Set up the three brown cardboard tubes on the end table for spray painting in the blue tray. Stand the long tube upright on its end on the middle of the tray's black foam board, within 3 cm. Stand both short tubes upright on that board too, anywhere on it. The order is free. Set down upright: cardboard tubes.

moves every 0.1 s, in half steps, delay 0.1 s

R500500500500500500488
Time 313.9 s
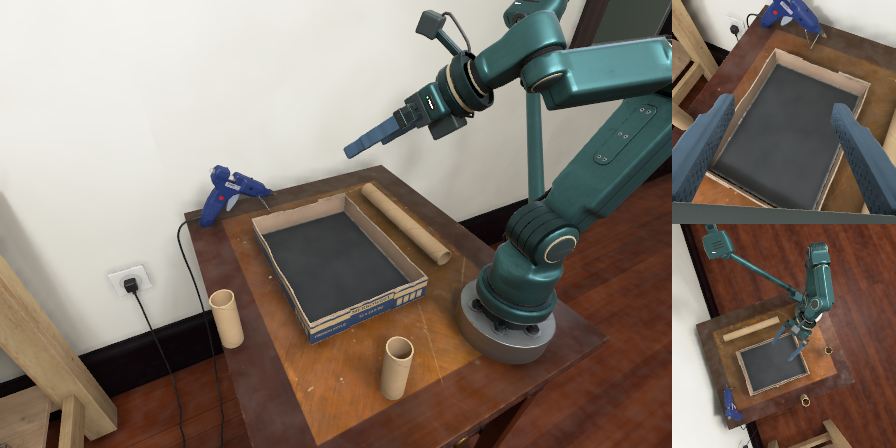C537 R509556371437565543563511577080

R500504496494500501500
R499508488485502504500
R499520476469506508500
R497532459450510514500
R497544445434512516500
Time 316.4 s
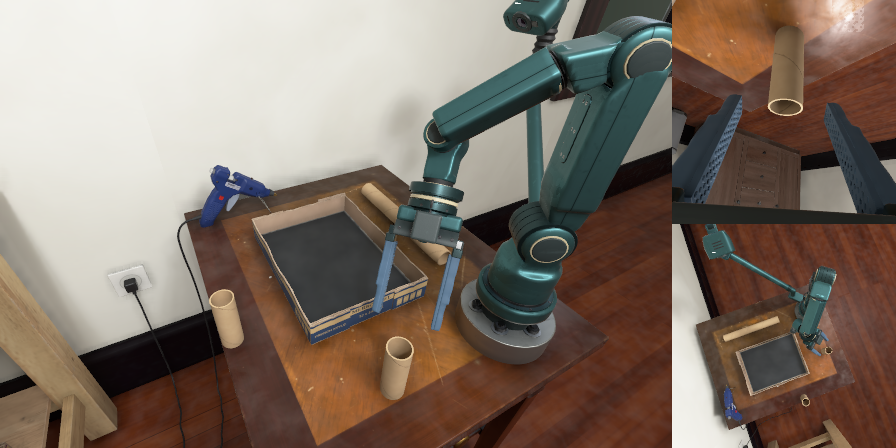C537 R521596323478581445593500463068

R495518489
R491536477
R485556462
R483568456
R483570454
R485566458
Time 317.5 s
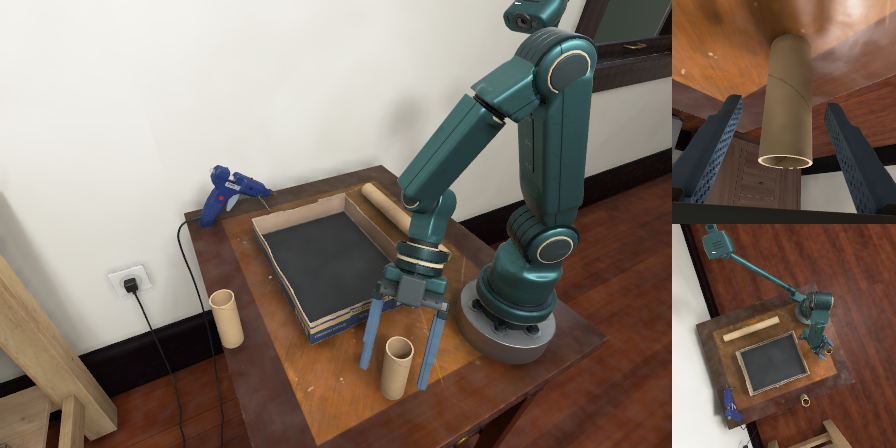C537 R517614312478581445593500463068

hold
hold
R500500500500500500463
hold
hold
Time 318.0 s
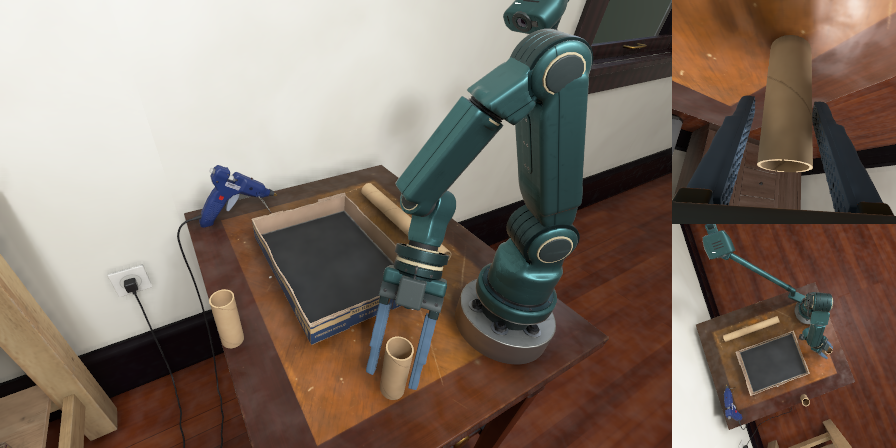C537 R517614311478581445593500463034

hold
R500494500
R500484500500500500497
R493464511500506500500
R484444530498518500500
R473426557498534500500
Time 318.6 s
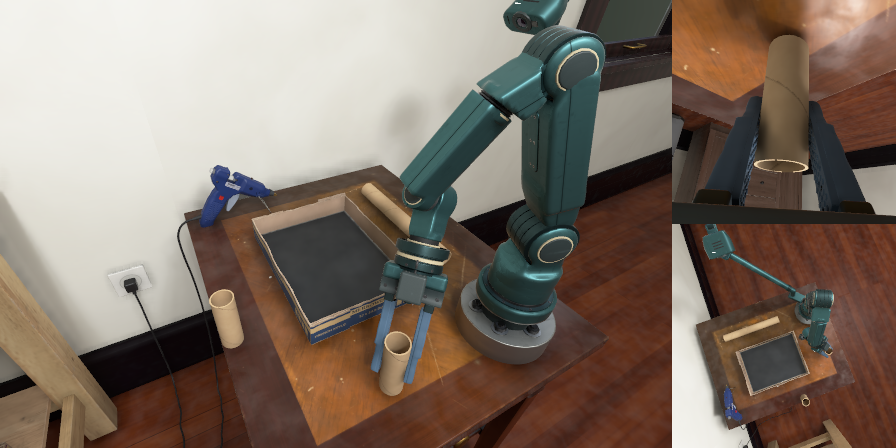C537 R516609313477581446592500461033

R464420582498548500500
R457420602500558500500
R456426615500566500500
R455442623502570502500
R458462632502574502500
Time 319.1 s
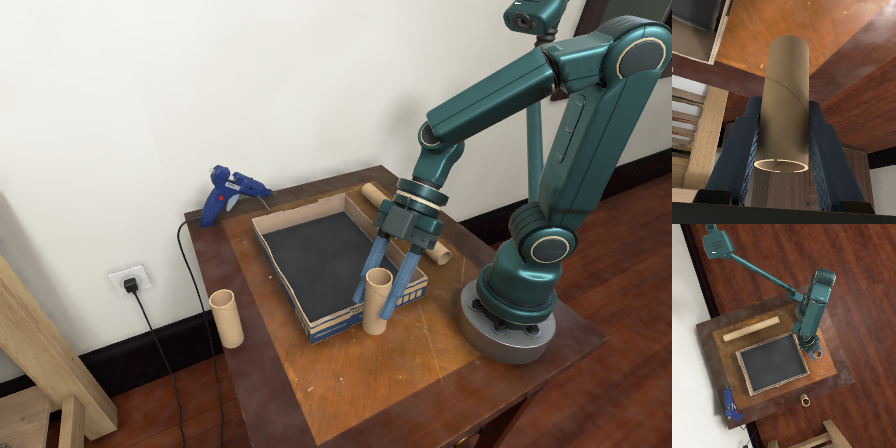C537 R509595330460580456574500433033

R464492633502578502500
R470526627500580502500
R481558608500574500500
R492578582500562498500
R499578554500546496500
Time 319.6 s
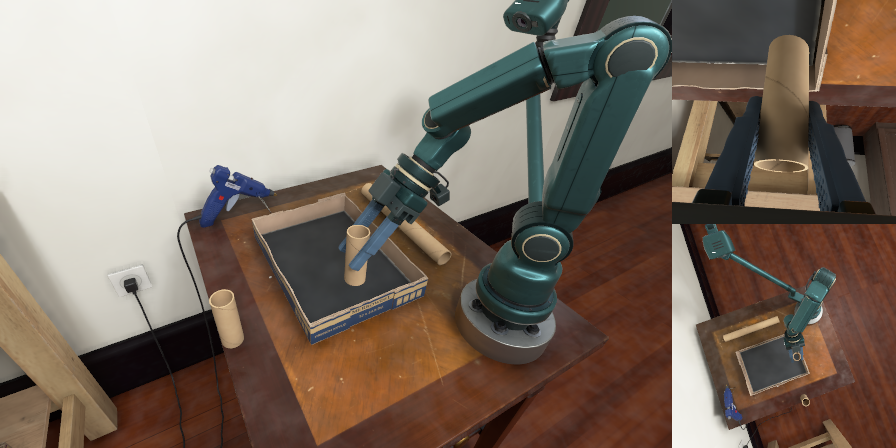C537 R502597353443580481531500405033

R504562531500528496500
R504540515
R503520506502506498500
hold
hold
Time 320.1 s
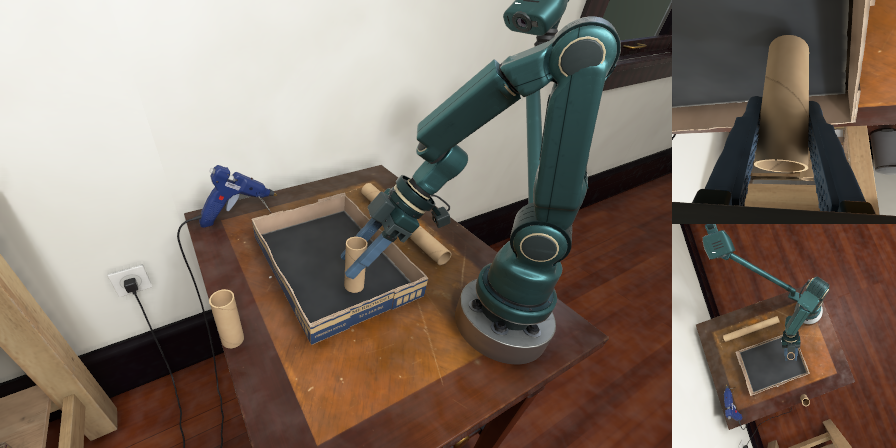C537 R502607359442581491515500401033

hold
hold
R500514500
R500524500
R500530500
R500524500
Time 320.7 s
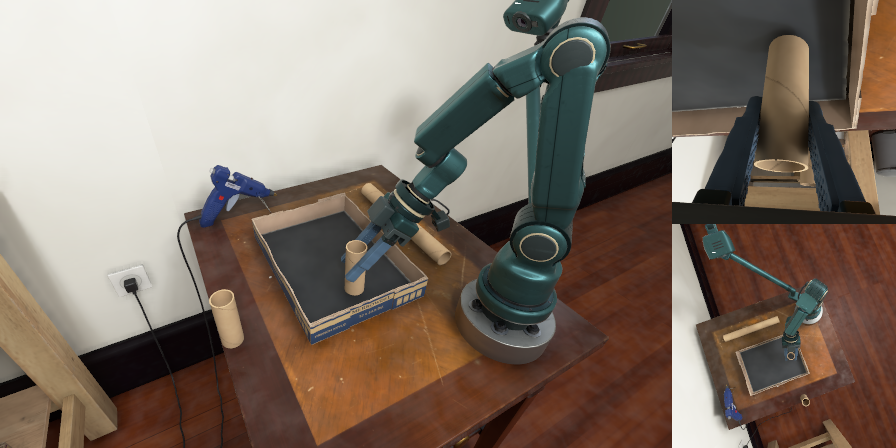C537 R502609359442581491515500401033

R500516500
hold
hold
hold
hold
R500502500500500500535
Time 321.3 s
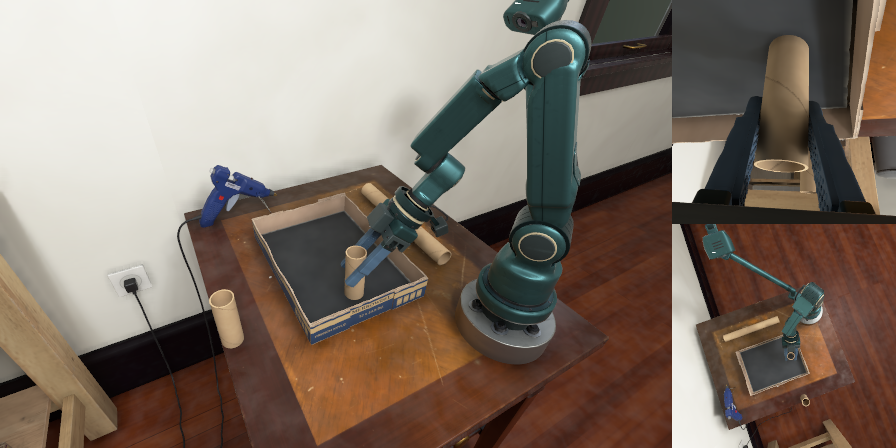C537 R502612359442581491515501401033

hold
hold
hold
R500498500
R504492500
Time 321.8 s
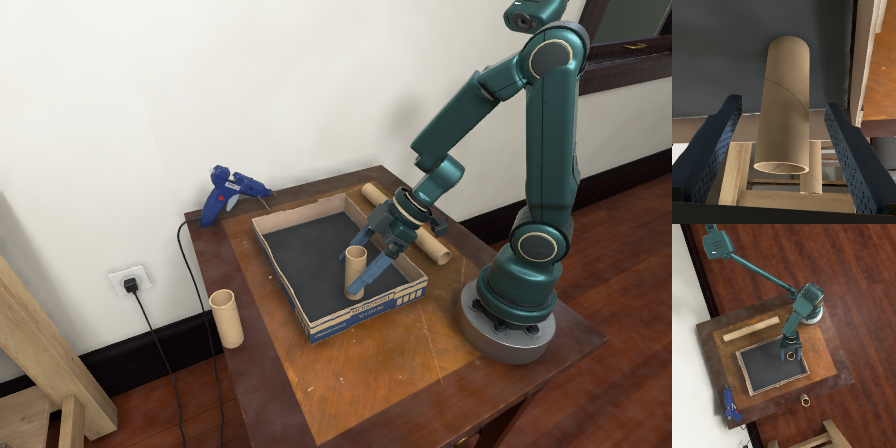C537 R502612359442581491515500401068

R506484501
R496470498502500504500
R477458491505498509500
R446458479503492510500
R418462464499488508500
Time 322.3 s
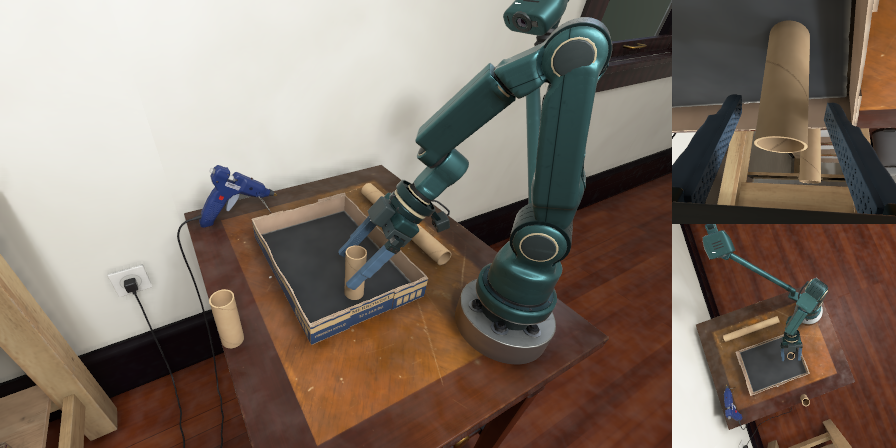C537 R501607358440579492516502401068

R399468451495484507500
R390470444493484507500
R386474442495484507500
R386476442495486507500
R390478442495486507500
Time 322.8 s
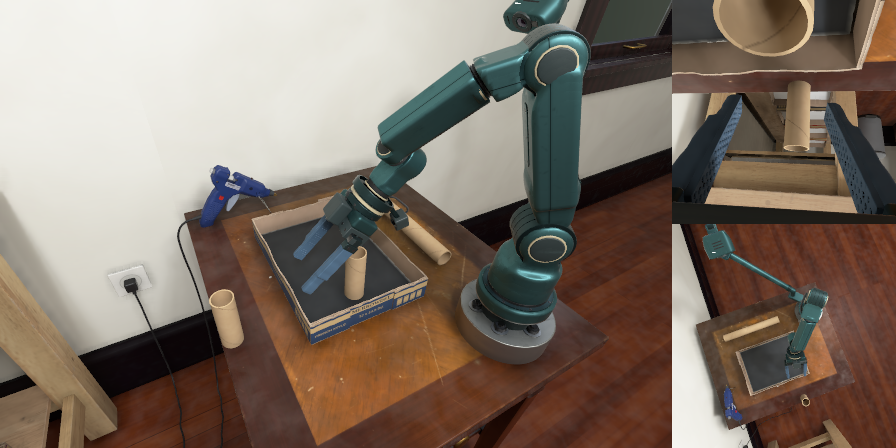C537 R481601349438576484526501403068

R400478447497488508500
R422482458497492506500
R445488469
R468492482498498504500
hold
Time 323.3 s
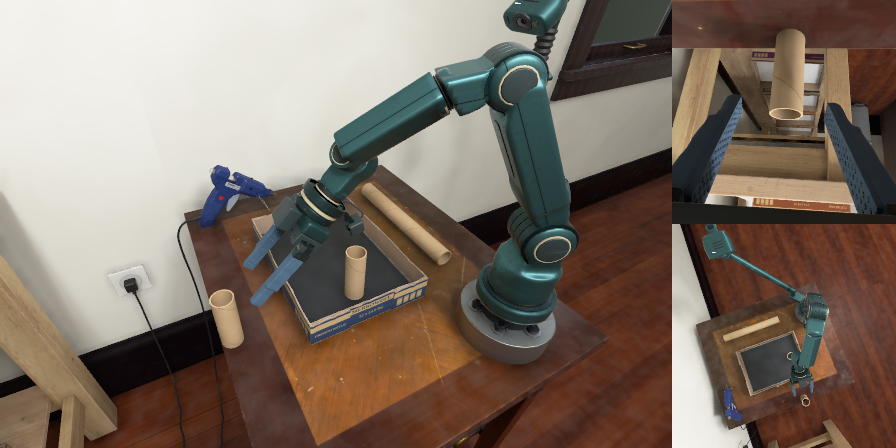C537 R465598340436574478532500405068

hold
hold
hold
R488514497
R475530491
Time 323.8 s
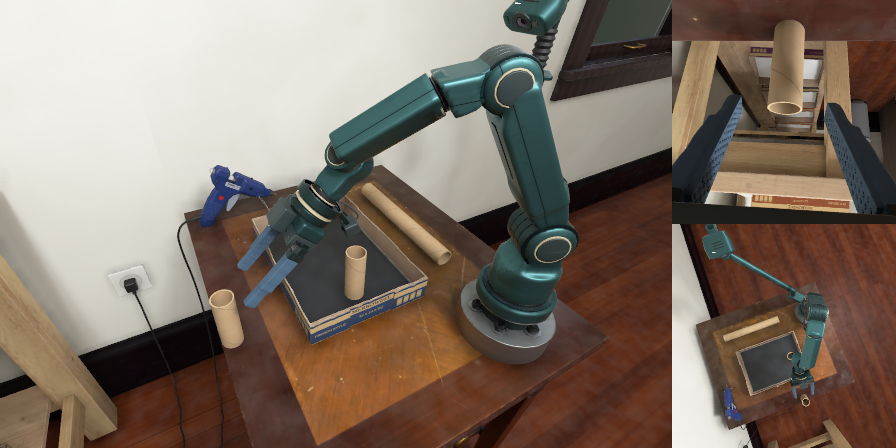C537 R463598339436573477533500405068

R460548485
R450558480
R446562479
R448560480
R460548485
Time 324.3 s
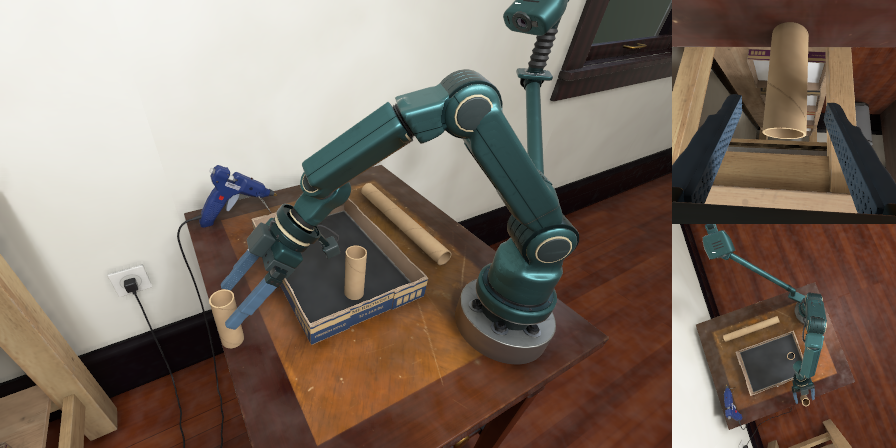C537 R454609336436573477533500405068

R471534488
R483520492
hold
hold
hold
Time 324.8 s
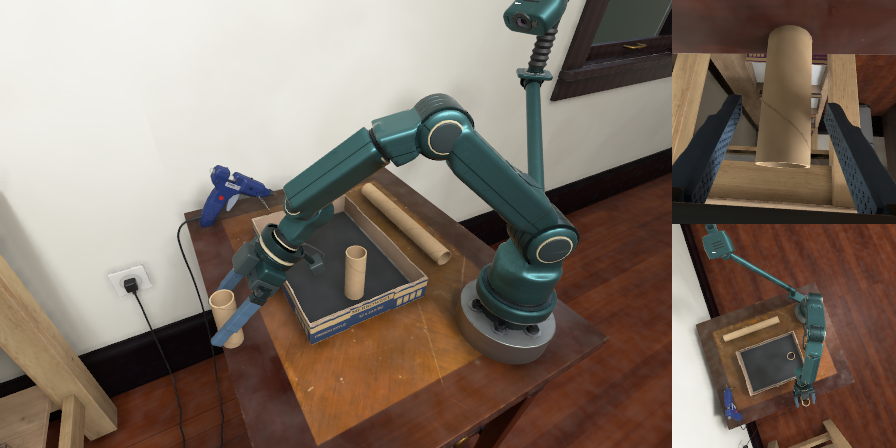C537 R450613334436573477533500405068

hold
R500500502500500500463
hold
hold
R500500500
hold
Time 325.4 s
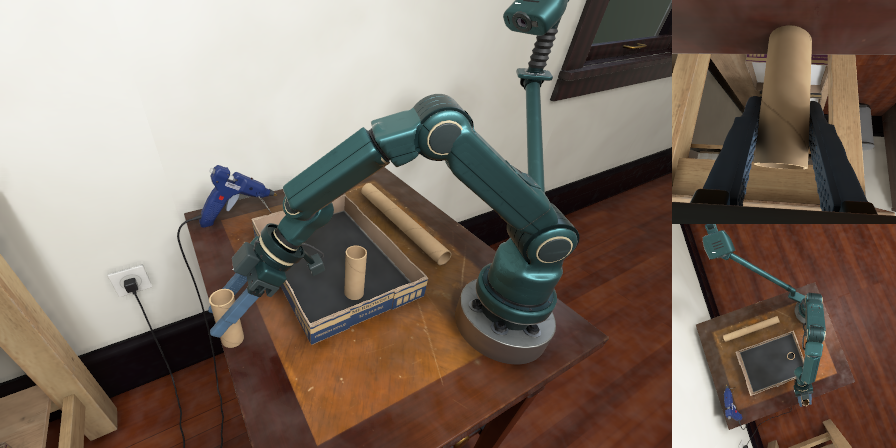C537 R450613334436573477533500405035

hold
R500492500500500500495
R502478500500498502500
R508456515
R521436541
R534424569500500502500
R545422592500502502500
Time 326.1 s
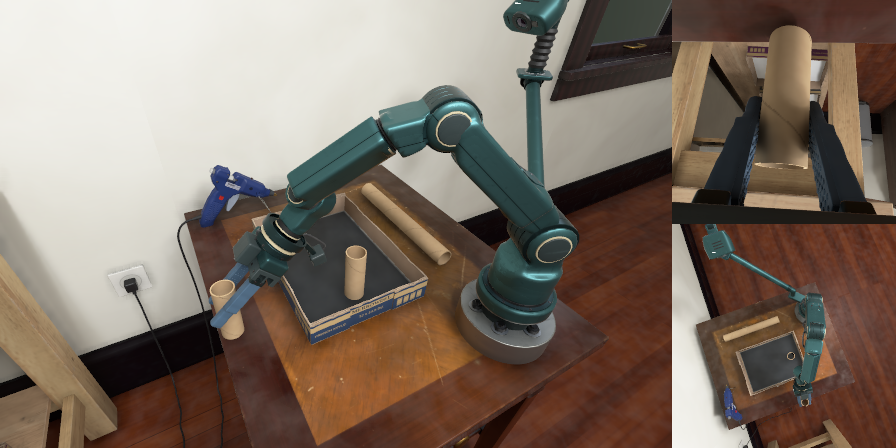C537 R452606338435572477534500406034

R549426607500504504500
R552434615502508504500
R552446621502510504500
R555464628502514502500
R554488632502516498500
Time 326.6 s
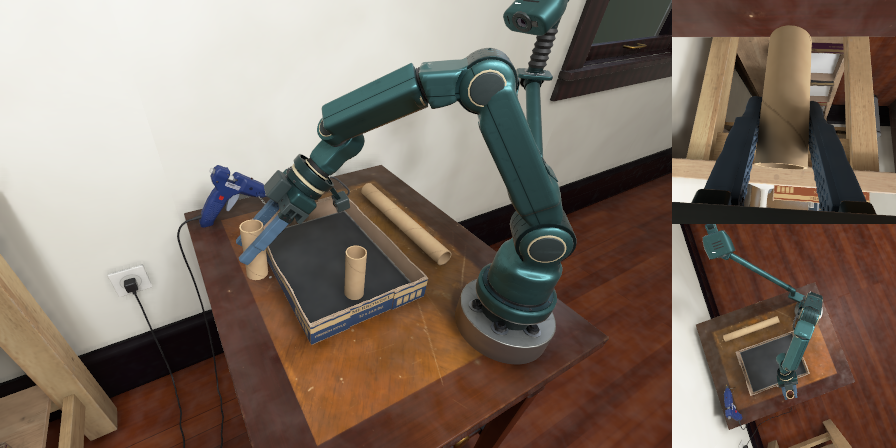C537 R461593357433571479531501405034

R552516631502518496500
R542546620503516494500
R530572598501514494500
R518580571
R509570541498506496500
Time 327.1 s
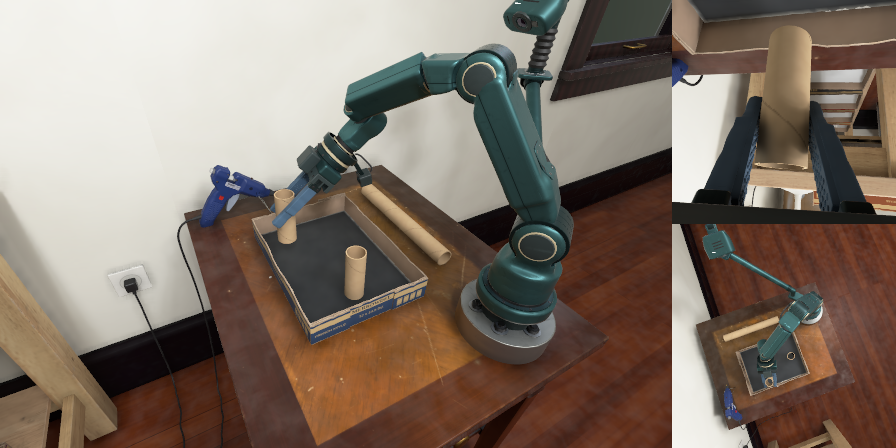C537 R470597381432572486521501402034

R504550521
hold
R500512502
hold
hold
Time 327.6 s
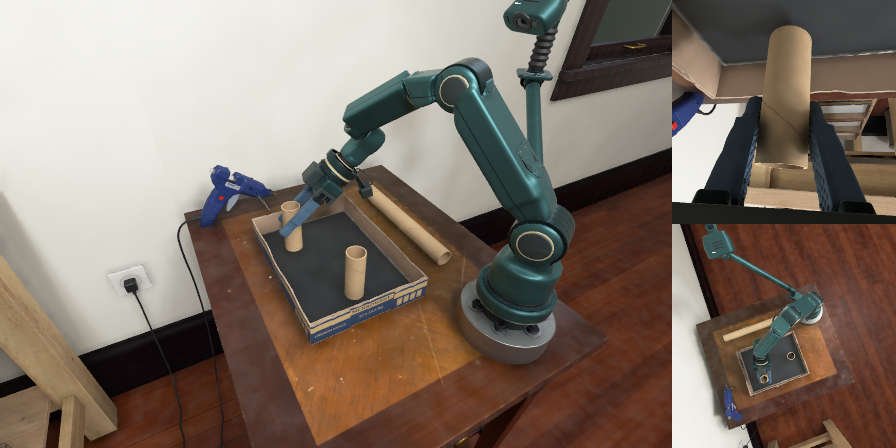C537 R471606386433573488518500402034

hold
R500512500
R500524500
R500530500
R500526500
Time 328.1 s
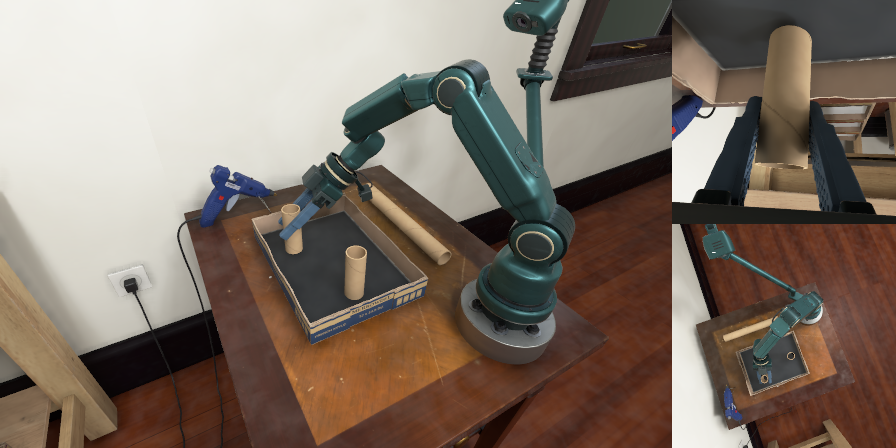C537 R471608386433573487518500402034

hold
hold
hold
hold
R500502500500500500534
hold
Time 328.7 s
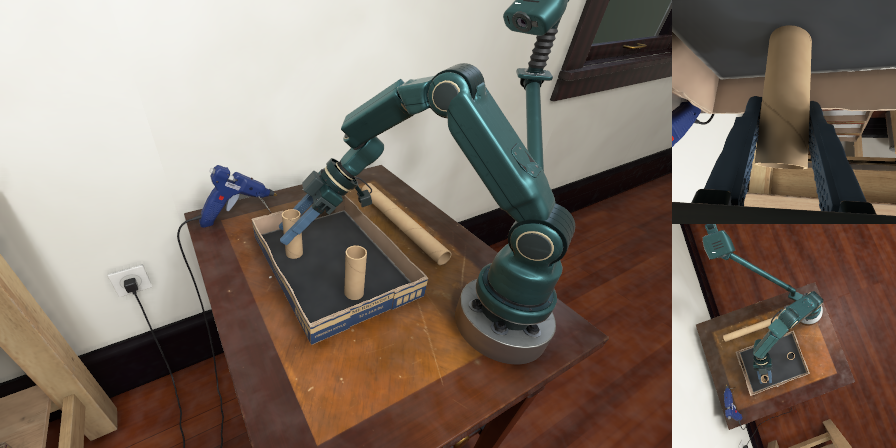C537 R471611386433573487518500402034

hold
hold
R506494501
R514486502
R531472508500506498500
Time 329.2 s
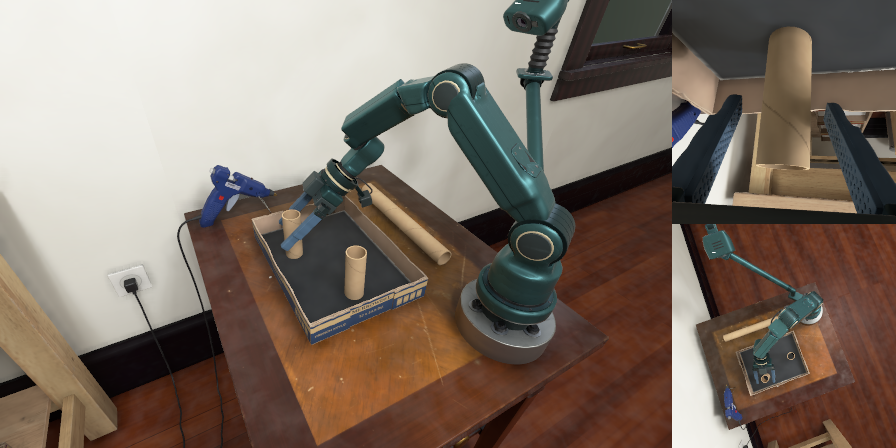C537 R471611386433573487518500402068

R552456516501516494500
R571446529501532492500
R585446545503548488500
R591454560505560489500
R594464574505570491500
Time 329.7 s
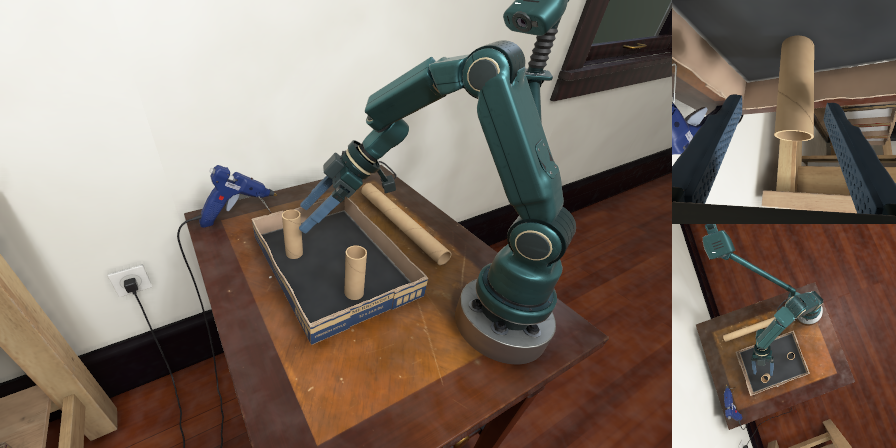C537 R485601392436577503496501400068

R595476584507574495500
R596490590508578499500
R600504591512576501500
R604516587514574504500
R611528582513572506500
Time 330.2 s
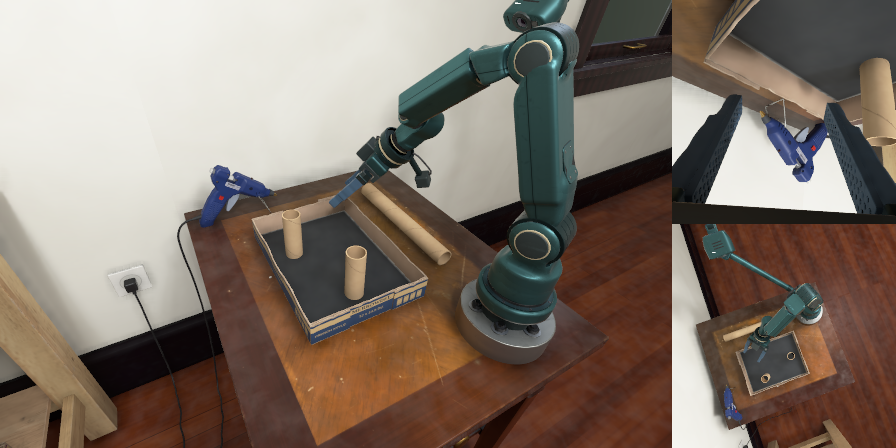C537 R502599407446577535452506412068

R616534577513570508500
R619540569509566509500
R614542560503562512500
R595538548496550514500
R570530535493538511500
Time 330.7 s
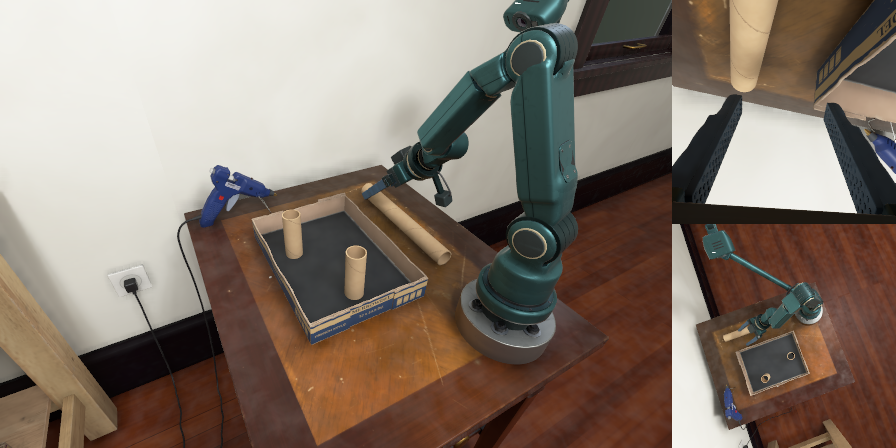C537 R526606422464571561416505445068

R546520522493524507500
hold
R512506503498506502500
hold
hold
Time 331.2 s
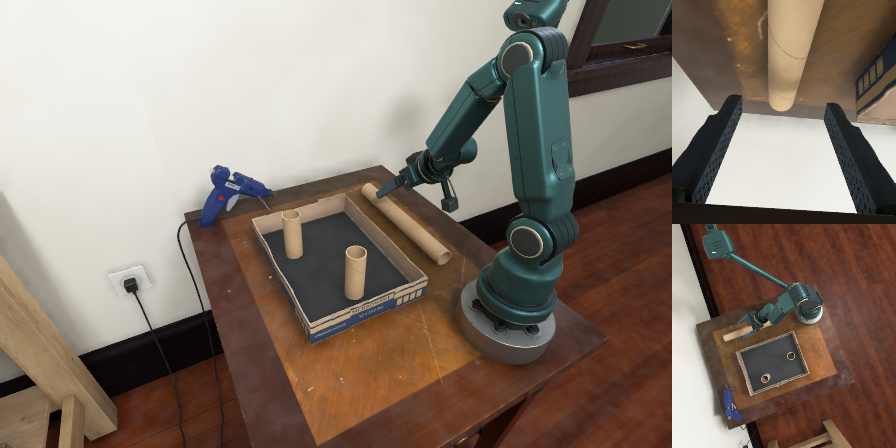C537 R531608425468572562411500454068

hold
R500522502
R500544502
R498566500
R498576500
R498566498
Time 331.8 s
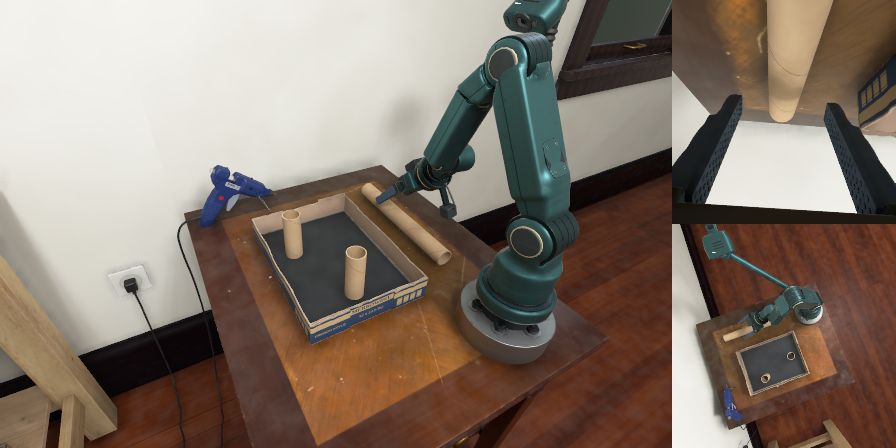C537 R531614425469572562411500455068

R500550498
R500528498
R500514500
hold
hold
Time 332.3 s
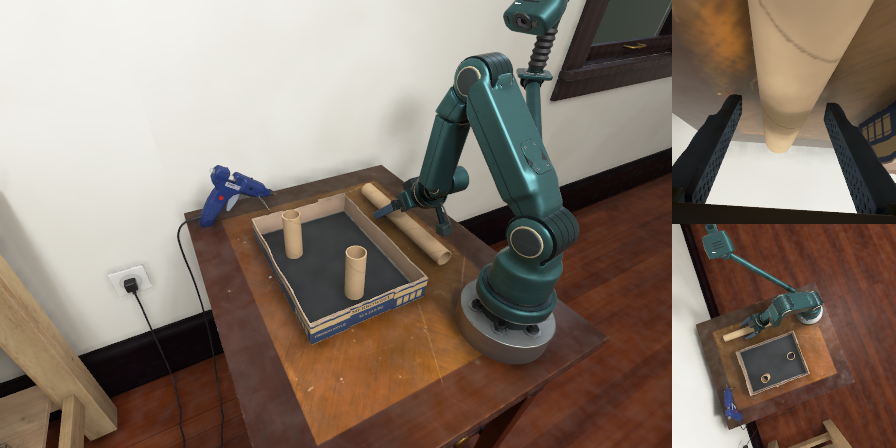C537 R531623425469572562411500455068

hold
R500500500500500500463
hold
hold
hold
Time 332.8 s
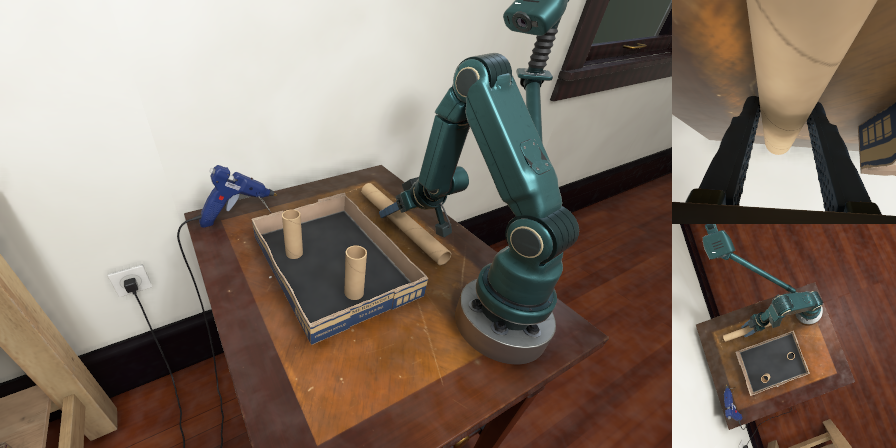C537 R531623425469572562411500455035

R500498500
R500490500500500500496
R500476500498502502500
R504450498497512510500
R506422499498526520500
R507408493496542536500
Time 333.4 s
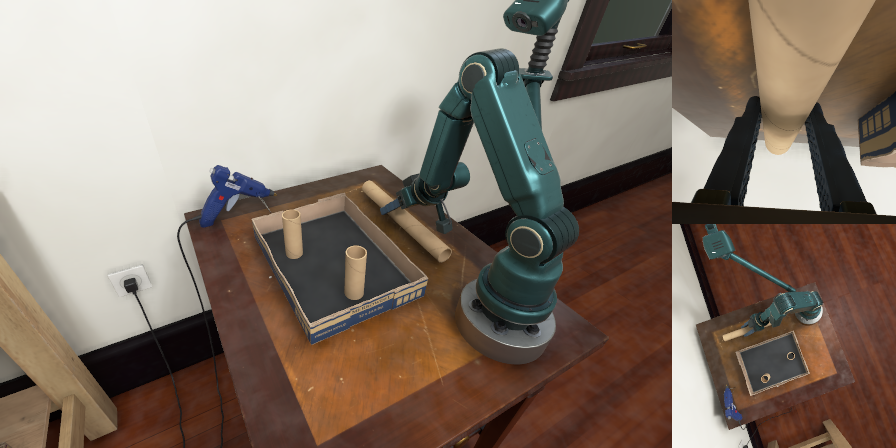C537 R531619425469572562410497457034

R504406486492552549500
R497416477489558559500
R489430471484562567500
R476444465479560570500
R466456462477558574500
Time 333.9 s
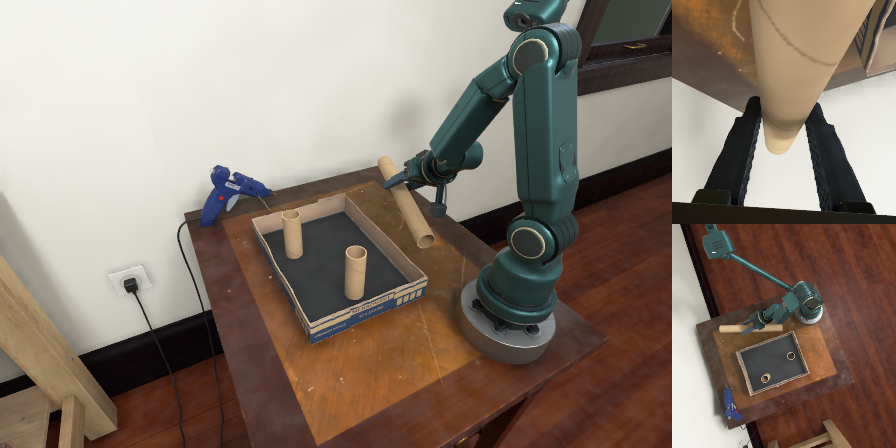C537 R532603422469566569406467489034

R455462458475554575500
R445464455472552577500
R437462454470548579500
R431460455468546579500
R429456455466544578500
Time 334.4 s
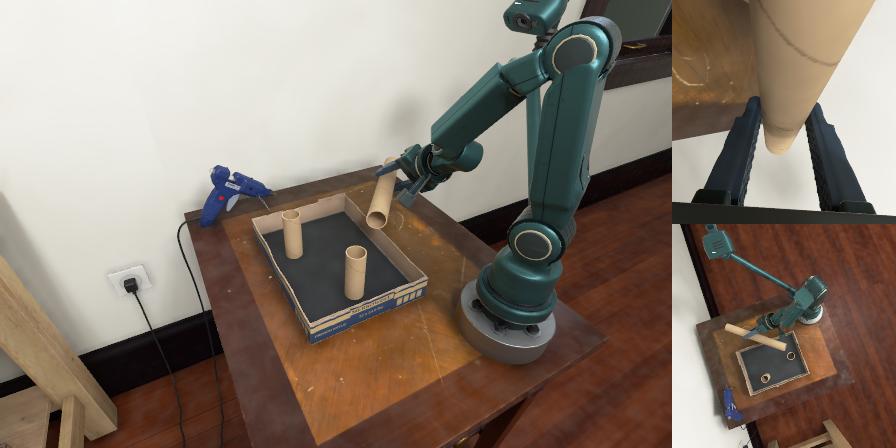C537 R522594413462560571443425533034

R429454453464542578500
R431454451462542578500
R435456452460542578500
R440460450457542575500
R444466447451542573500
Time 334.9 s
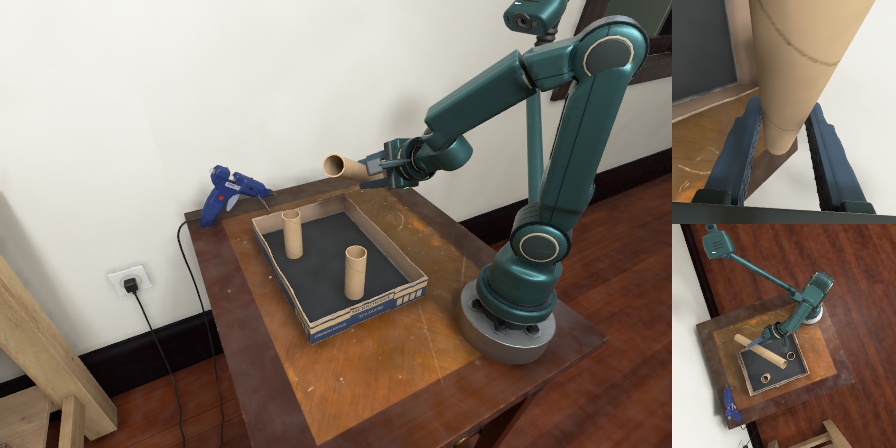C537 R509586405454555570495420559034

R450474444447542568500
R455484440444542566500
R457500436438542559500
R462514435433544552500
R466534435432542544500
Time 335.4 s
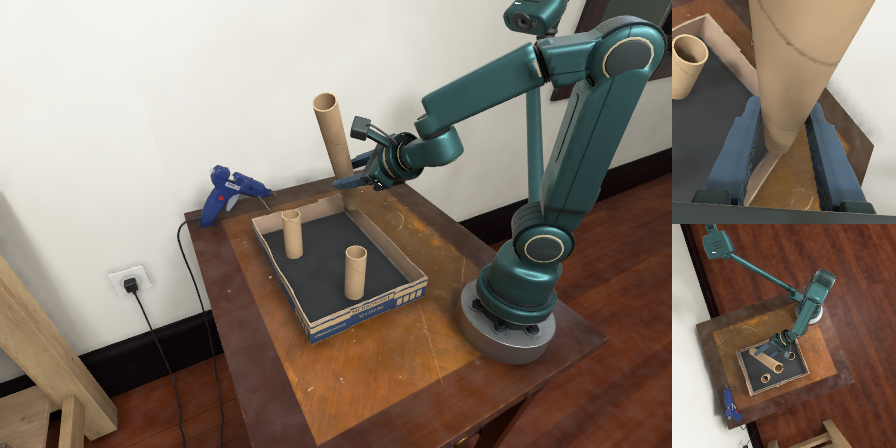C537 R499581394448556565547455576034

R469550438435538534500
R480556453451528520500
R489550472467518508500
R495534487
hold
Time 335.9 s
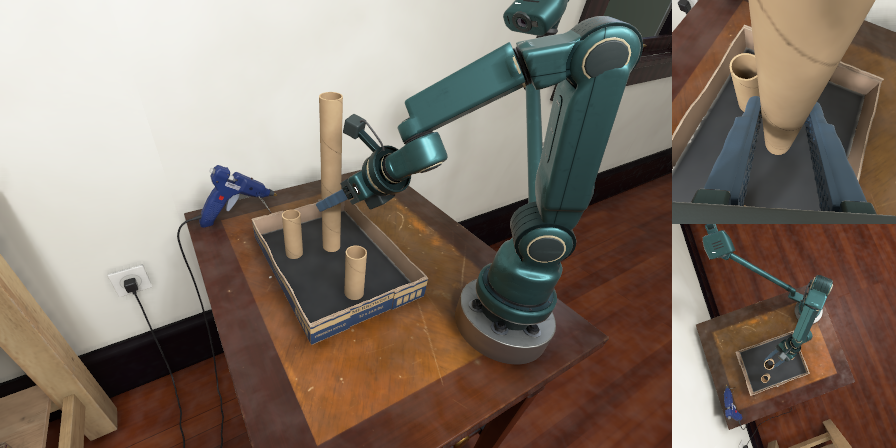C537 R494591383450568553571498570034

hold
hold
hold
R500514500
R500526500
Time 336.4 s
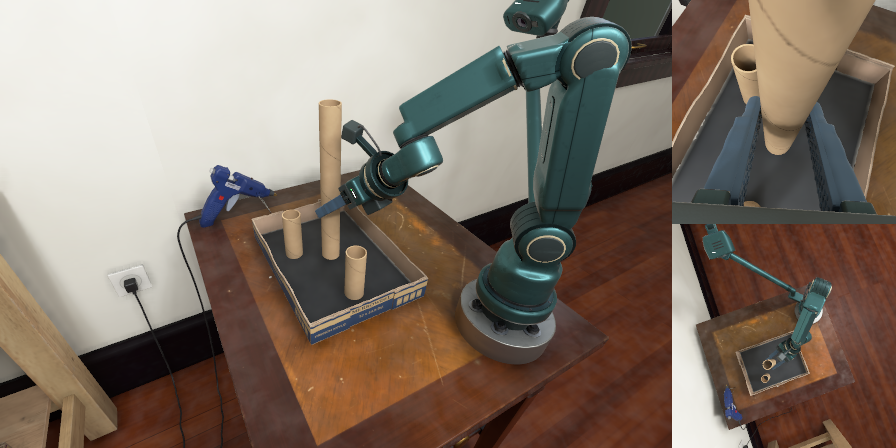C537 R494592382450569552572500570034

R500530500
R500524500
R500516500
hold
hold
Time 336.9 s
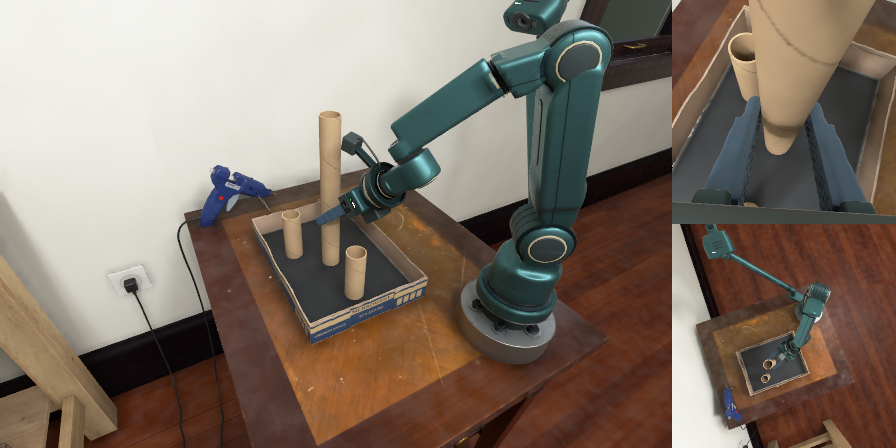C537 R494597383450569552572500570034

hold
hold
R500502500498500500540
R500502500498500500540
R500500500500500500531
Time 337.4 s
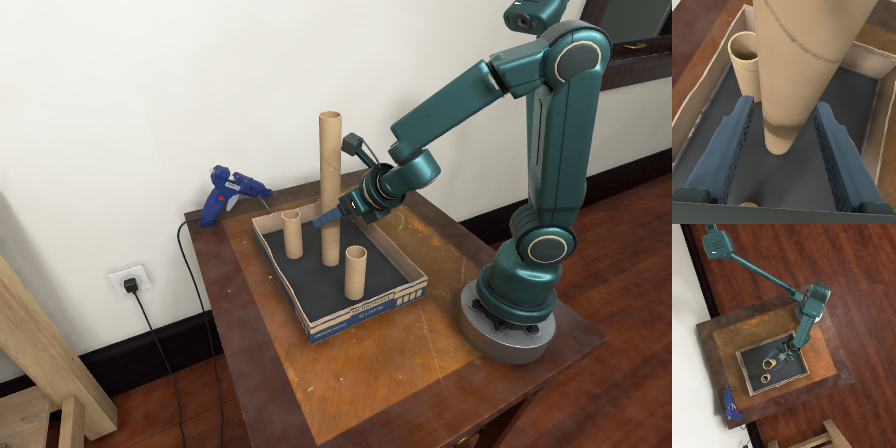C537 R494597382450570551572500570074

hold
hold
hold
hold
hold
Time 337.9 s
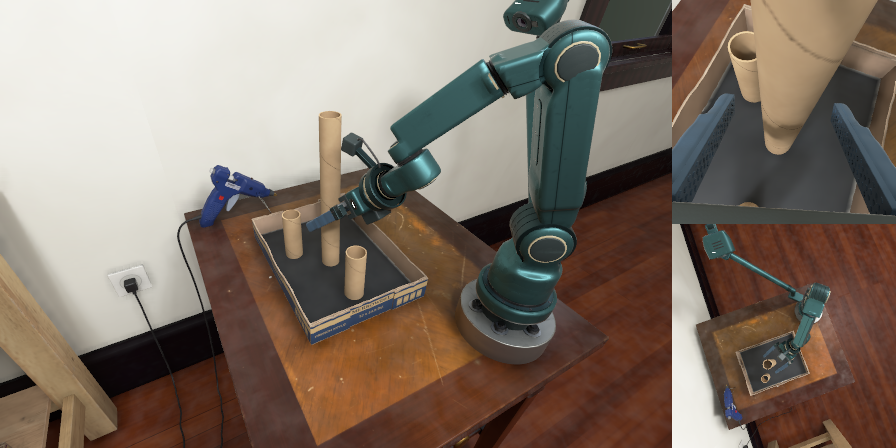C537 R494597382450569552572500570080

R500500498
R507496493
R516490484
R532480468500502500500
R544470451
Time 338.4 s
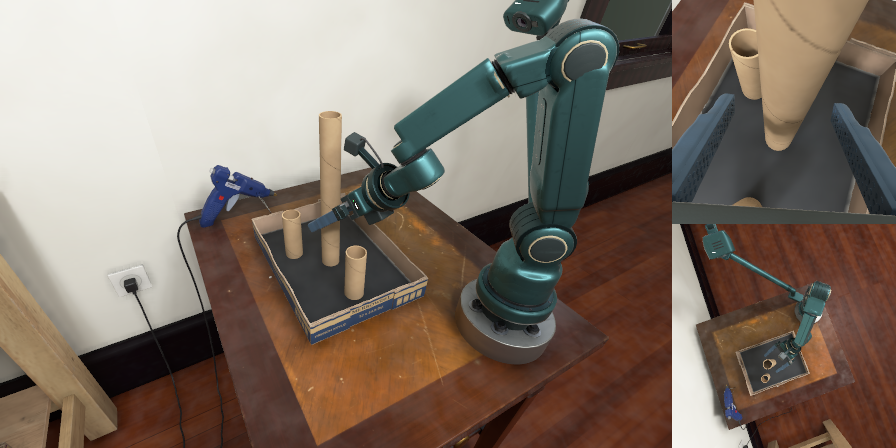C537 R496595380450569552572500570080

R556462440
R562458435
R562460437
R557464445
R543474459
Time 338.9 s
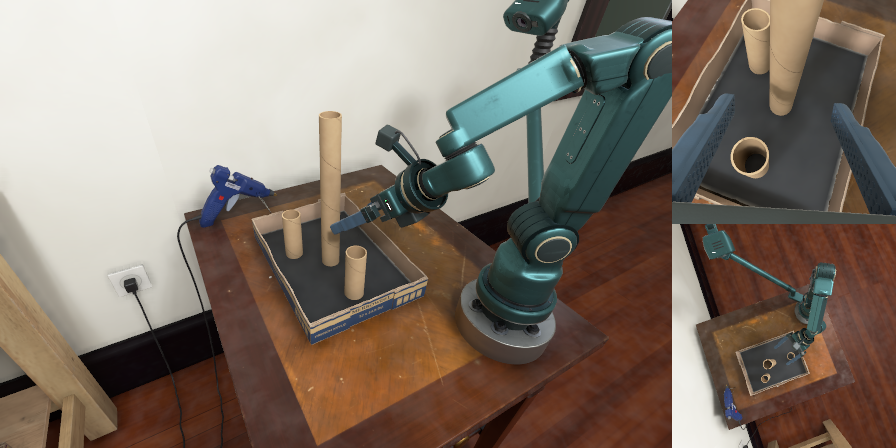C537 R507587368450569552572500569080

R530482471498498500500
R518490484
hold
hold
hold
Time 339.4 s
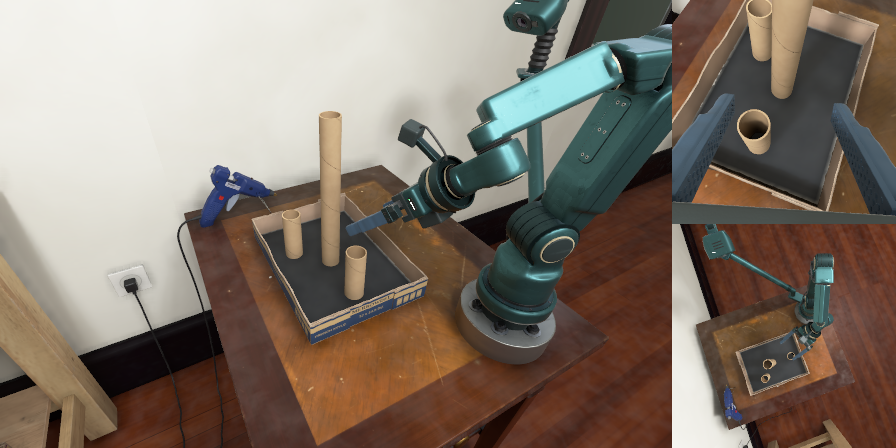C537 R511585365450569551572500570080

hold
hold
hold
hold
hold
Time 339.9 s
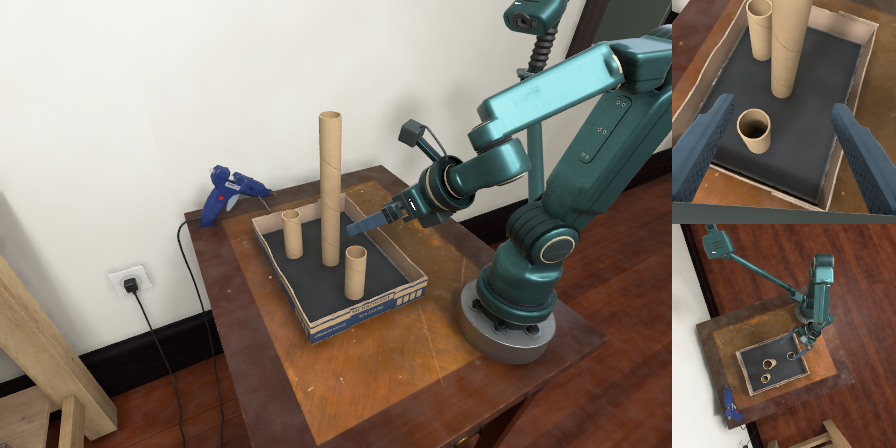C537 R511585365450569551572500570080

hold
hold
hold
hold
hold
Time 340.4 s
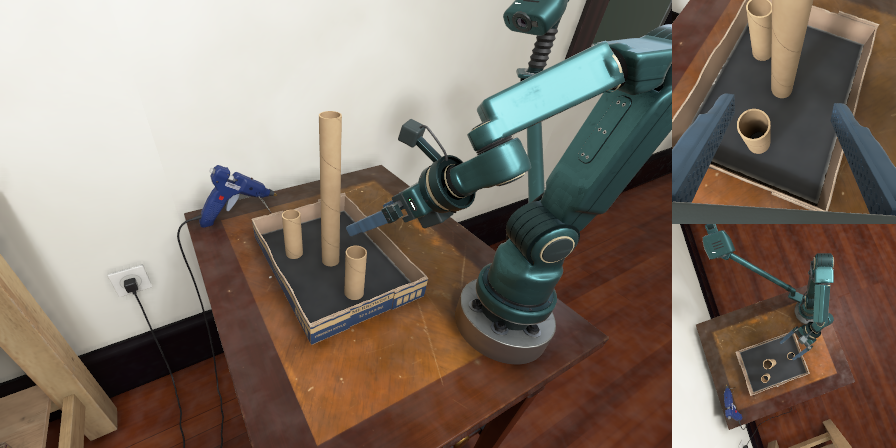C537 R511585365450569551572500570080

done
